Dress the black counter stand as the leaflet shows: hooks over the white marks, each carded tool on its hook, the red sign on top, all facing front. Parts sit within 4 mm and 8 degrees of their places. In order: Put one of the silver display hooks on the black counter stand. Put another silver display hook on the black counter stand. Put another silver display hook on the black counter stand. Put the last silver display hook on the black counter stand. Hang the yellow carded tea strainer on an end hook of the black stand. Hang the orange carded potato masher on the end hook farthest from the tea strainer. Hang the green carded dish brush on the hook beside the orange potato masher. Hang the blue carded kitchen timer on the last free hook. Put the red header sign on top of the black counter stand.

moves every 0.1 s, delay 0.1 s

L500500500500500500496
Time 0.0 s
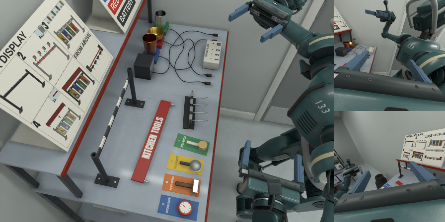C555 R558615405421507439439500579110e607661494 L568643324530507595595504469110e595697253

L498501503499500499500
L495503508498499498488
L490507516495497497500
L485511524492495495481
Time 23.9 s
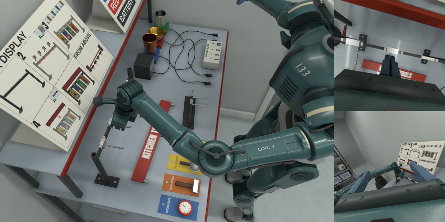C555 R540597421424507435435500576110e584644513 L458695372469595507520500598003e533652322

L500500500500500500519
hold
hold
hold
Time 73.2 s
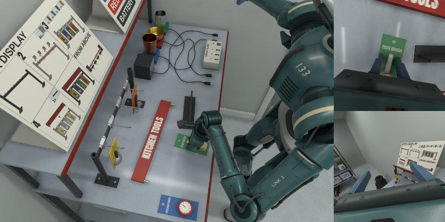C555 R540597421424507435435500576110e584644513 L525738377474596508530500595034e562695303

L500500500500501501493
hold
L500500500500500500493
L500500500500500500493
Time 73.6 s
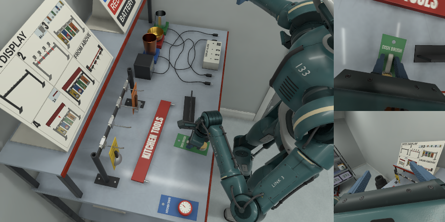C555 R540597421424507435435500576110e584644513 L525738377473596508531500595023e562695302

L500500500500500500493
L500500500500500500493
L500500500500500500494
L500500500500500500495
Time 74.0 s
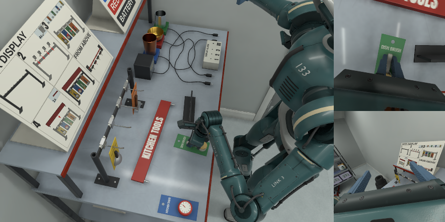C555 R540597421424507435435500576110e584644513 L525738377474596508531500595014e562695302

hold
L500500500500500500495
L500499500
L500497500
L499495500
L498491500501500501500
L496487501501499503500
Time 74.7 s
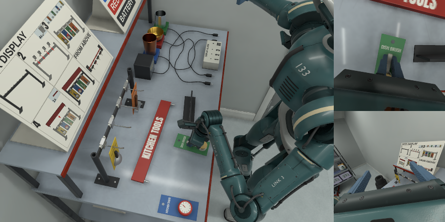C555 R540597421424507435435500576110e584644513 L525737377474596508531500595013e562695302

L491484503502499507500
L487482504502499510500
L483482505503498513500
L480484506504498516500
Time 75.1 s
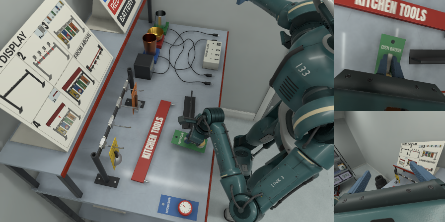C555 R540597421424507435435500576110e584644513 L522731378465593510530501595013e560693302

L479486506505498518500
L478486506505498518500
L479486507504498518500
L479486507504498518500
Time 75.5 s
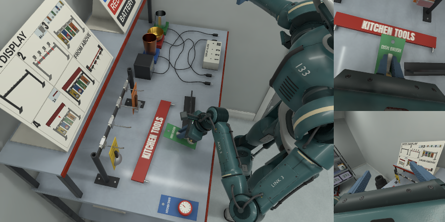C555 R540597421424507435435500576110e584644513 L513724381443581514527502596013e561693302

L480487506505498518500
L480488505505498517500
L480488505504499517500
L480487506504499518500
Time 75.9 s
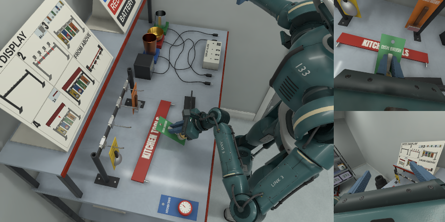C555 R540597421424507435435500576110e584644513 L504719383424563517523502597013e562694302

L481487505505499518500
L481487504505499517500
L481487504505499517500
L482487505505499518500
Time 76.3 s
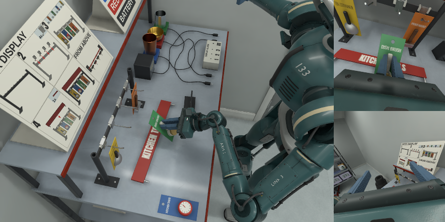C555 R540597421424507435435500576110e584644513 L495713386409537519521502598013e563696303

L482487505504499518500
L482486504504499517500
L483487503504499516500
L486489503503500513500
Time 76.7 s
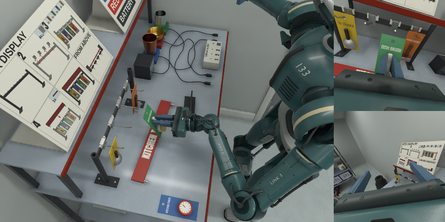C555 R540597421424507435435500576110e584644513 L488708387403515519520501598013e564698306

L490492502502500510500
L493495501502500506500
L497498501501500503500
hold
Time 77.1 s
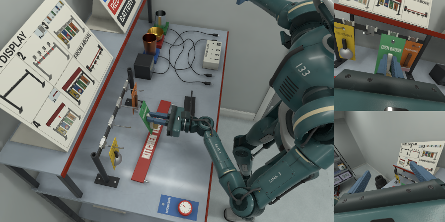C555 R540597421424507435435500576110e584644513 L483704388402499520520500598013e563699308

hold
hold
L498499501
L496499501
L495500502
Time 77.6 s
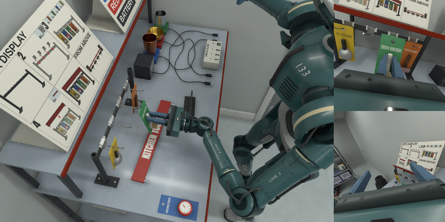C555 R540597421424507435435500576110e584644513 L483704389402498519519500598013e563699309

L495500502500499499500
L495500502
L495500502499500499500
L494500502
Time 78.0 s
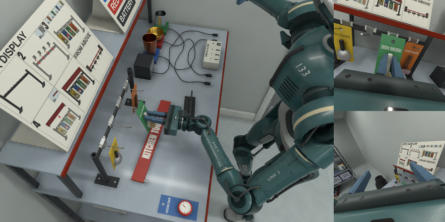C555 R540597421424507435435500576110e584644513 L480704389402499519519500598013e562699310

L494500502
L494501502
L495502502
L495502501500500501500
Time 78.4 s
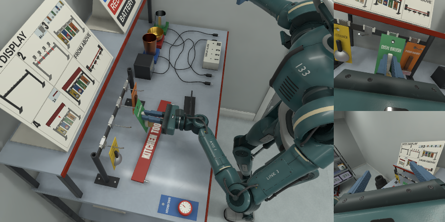C555 R540597421424507435435500576110e584644513 L478704390402500519519501598013e561699312

L495502500
L495503501
L495503501500500501500
L495502501
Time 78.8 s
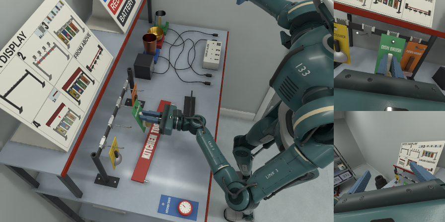C555 R540597421424507435435500576110e584644513 L476705391402499519519501598013e560699313

L495502501501500501500
L495501501
L495501501500500501500
L494501501500500501500
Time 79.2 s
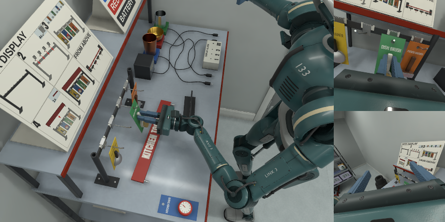C555 R540597421424507435435500576110e584644513 L474706391402497519519500598013e560699314

L494501501500500501500
L494500502500500502500
L495500502
L495500501500500501500
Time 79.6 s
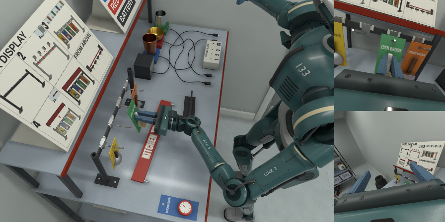C555 R540597421424507435435500576110e584644513 L471706392402495519519501598013e559699316

L494500501501500501500
L494500501
L495501501500500501500
hold
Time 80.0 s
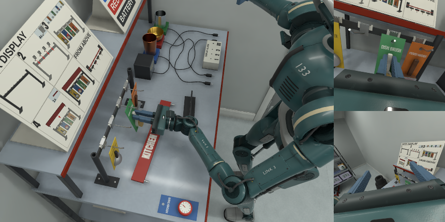C555 R540597421424507435435500576110e584644513 L469706392402494519519500598013e558698317

hold
hold
L500500500500500500517
hold
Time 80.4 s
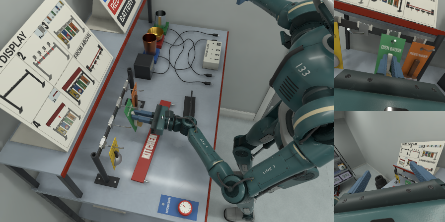C555 R540597421424507435435500576110e584644513 L468706392402493519519501598013e558698318

hold
hold
L501500500
L504500499500500499500
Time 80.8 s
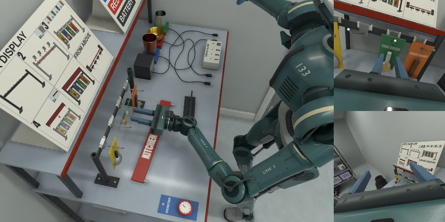C555 R540597421424507435435500576110e584644513 L468706392402493519519501598030e558698318

L509501498499500498500
L515502496499500496500
L519503493499500494506
L521503488499500491500
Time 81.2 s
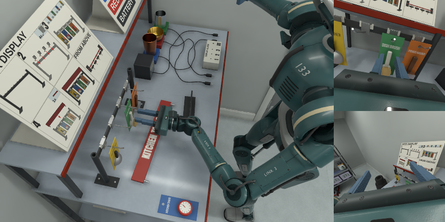C555 R540597421424507435435500576110e584644513 L473707391402498519519501598032e559699315

L522506481498500488514
L519508473497500486500
L517511468497501484518
L515512463496501483500
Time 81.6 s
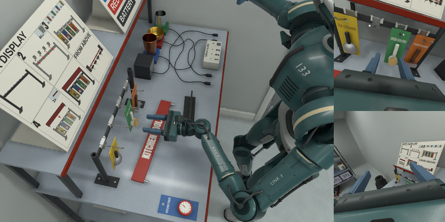C555 R540597421424507435435500576110e584644513 L481710382403516519519501598054e563697305

L515512462496500482509
L516511461496500482500
L517510461496500482500
L518510460496500481500
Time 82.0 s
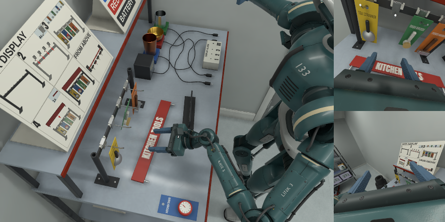C555 R540597421424507435435500576110e584644513 L489715366411542518520501598068e566689290

L518510461496500481500
L519509461496500482500
L520509461496500482500
L521509460496500481500
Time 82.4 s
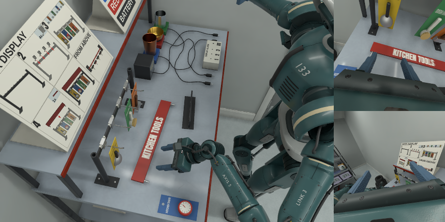C555 R540597421424507435435500576110e584644513 L497718349425565515520501598068e571676276

L522508459496500481500
L523507459496499481500
L525507459496499481500
L526507459496499481500
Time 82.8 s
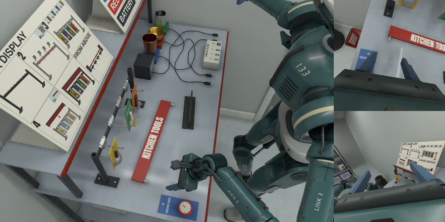C555 R540597421424507435435500576110e584644513 L507721332446583510520501598068e577663267

L525506461497499482500
L521505465498499485500
L517503471498500488500
L513502481498500491500
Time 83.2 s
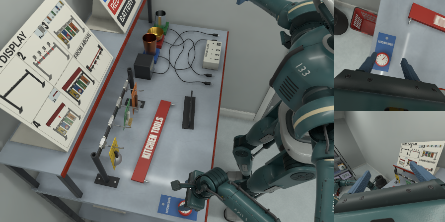C555 R540597421424507435435500576110e584644513 L517724315468595506519500598068e585651261

L507501489499500495500
L503501495
L501501499500500499500
hold
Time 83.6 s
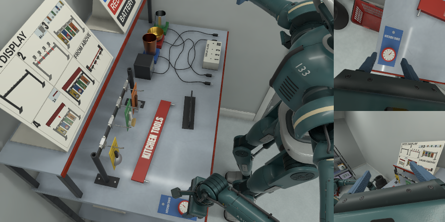C555 R540597421424507435435500576110e584644513 L519724312473596506519500598068e587649261

hold
hold
hold
hold
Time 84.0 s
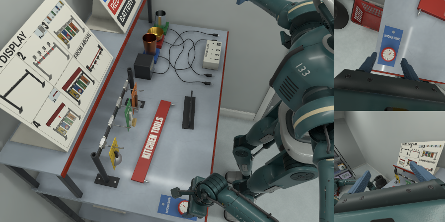C555 R540597421424507435435500576110e584644513 L519724312473596506519500598068e586650261

hold
hold
hold
hold
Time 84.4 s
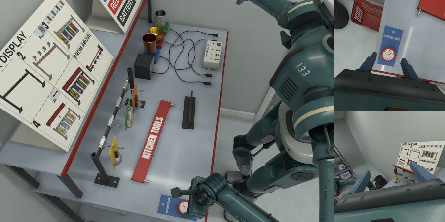C555 R540597421424507435435500576110e584644513 L519724312473596506519500598068e586650261

hold
hold
hold
L500503499
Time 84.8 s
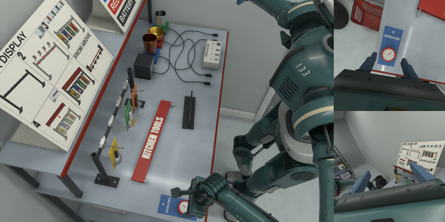C555 R540597421424507435435500576110e584644513 L519724312473596506519500598068e586650261

L500507499
L499512499
L498516499
L499519500
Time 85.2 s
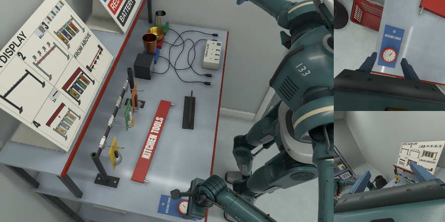C555 R540597421424507435435500576110e584644513 L519727312473596505519500598068e586651261

L499520500
L499517500
L500512500500501500500
L500508500
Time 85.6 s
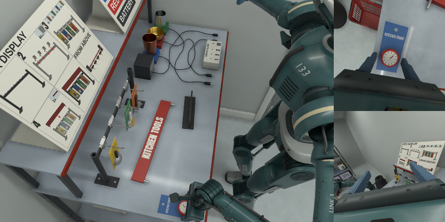C555 R540597421424507435435500576110e584644513 L518736312473596506519500598068e584655262

L500504500
L500502500
hold
L500500500500500500476
L500500500
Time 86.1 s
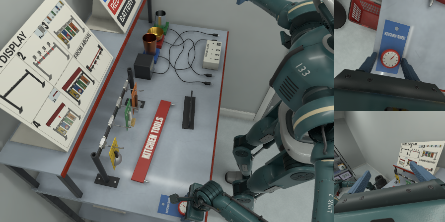C555 R540597421424507435435500576110e584644513 L518737311473596506520500598068e584655262

hold
hold
hold
hold
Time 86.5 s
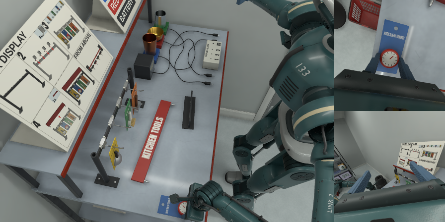C555 R540597421424507435435500576110e584644513 L518737312473596506520500598049e584655262

hold
L500498500499500500493
L500495500499500500504
L498491503500500502500
L495487506501500504500
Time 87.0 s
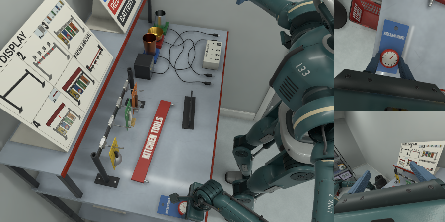C555 R540597421424507435435500576110e584644513 L518736312473596505520500598049e584655262

L491485511501499507500
L488485517502499510500
L484487523502499514500
L481489527503500517500
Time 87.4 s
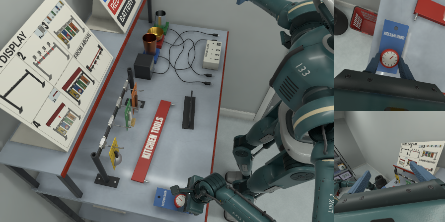C555 R540597421424507435435500576110e584644513 L514730317462592506519501598049e584655262

L480490528503500518500
L480490528503500518500
L480490529503500518500
L481491527504499518500
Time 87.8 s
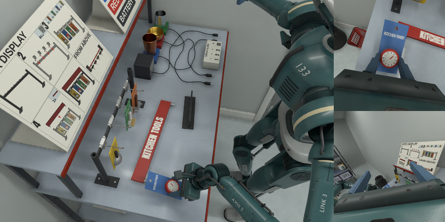C555 R540597421424507435435500576110e584644513 L506726329440579510518502598049e581661265

L481491527504499518500
L482491526503500518500
L482492526503500518500e492523514
L483492525504500518500
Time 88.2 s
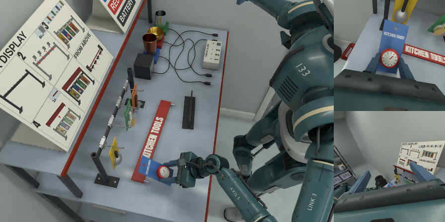C555 R540597421424507435435500576110e584644513 L497722342419557513517502599049e577673271

L483491525504500518500
L484490525504501518500
L484490525504501518500
L485490525504501518500
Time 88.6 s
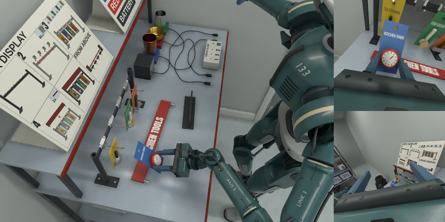C555 R540597421424507435435500576110e584644513 L489718352407534517518500598049e575684279

L485490524503500518500
L485489524503500518500
L486491522503501516500
L488492519503501513500
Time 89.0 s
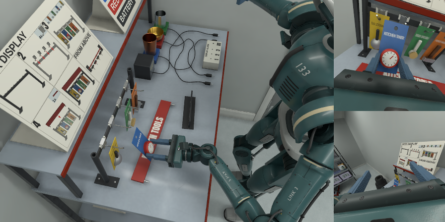C555 R540597421424507435435500576110e584644513 L483714362402509518519500598049e574694289

L491494513502501509500
L495495509501501506500
L498498504501500504500
hold
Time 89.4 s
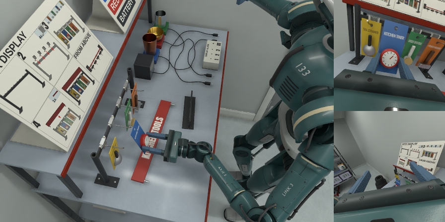C555 R540597421424507435435500576110e584644513 L480712366402498519519500598049e573697294

L500500500500500500500
hold
hold
hold
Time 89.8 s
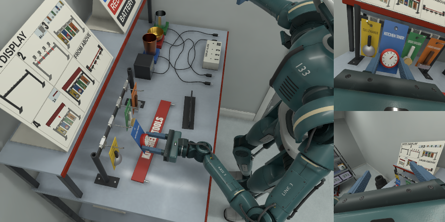C555 R540597421424507435435500576110e584644513 L480712366402498519519500598049e573697294

L498500501
L497499502
L496499502
L495499502
L494500502500501500500
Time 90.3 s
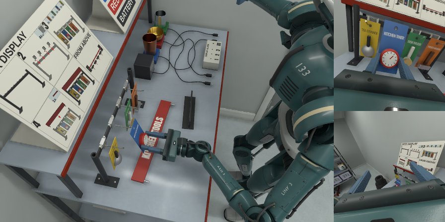C555 R540597421424507435435500576110e584644513 L479712367402498519519500598049e572697295

L494500503
L495500502
L495501502
L495502501500500501500
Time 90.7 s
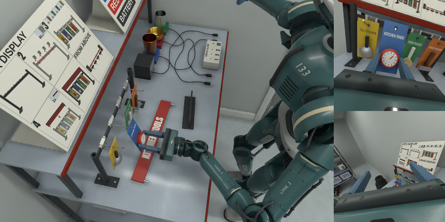C555 R540597421424507435435500576110e584644513 L477712368402498520520500598049e570697296

L495502501
L495502501500500501500
L495502501
L495503501500500501500
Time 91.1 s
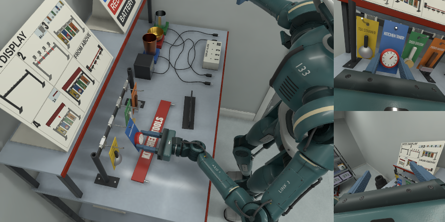C555 R540597421424507435435500576110e584644513 L474713369402497520520500598049e570698298

L495502501
L495501501500500501500
L495501501501500501500
L494501501501500502500
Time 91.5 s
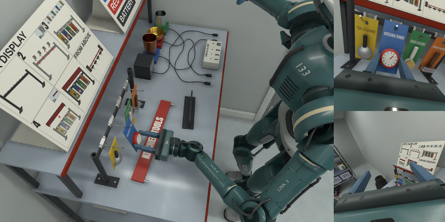C555 R540597421424507435435500576110e584644513 L472714369402496520520500598049e569698300

L494501501
L495501502500500501500
L495501502500500501500
L495501501500500502500
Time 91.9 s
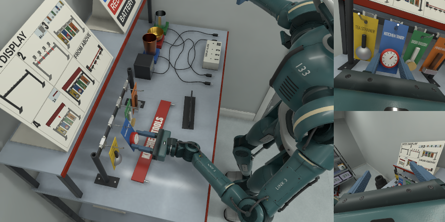C555 R540597421424507435435500576110e584644513 L470714370402494520520500598049e568699302

L494500500
L494500501500500501500
L494500501501500501500
L495501501501500502500
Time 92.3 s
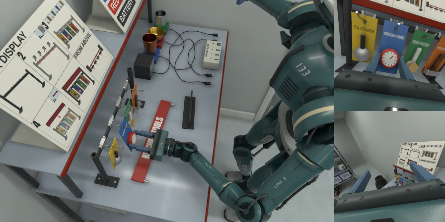C555 R540597421424507435435500576110e584644513 L468714370402492520520500598049e567699303

L496500501
L497501501500500501500
L498500501
hold
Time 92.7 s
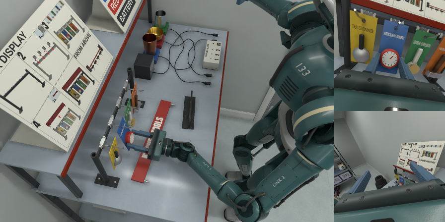C555 R540597421424507435435500576110e584644513 L466714370403490520520500598049e566699305

hold
L500500500500500500519
hold
hold
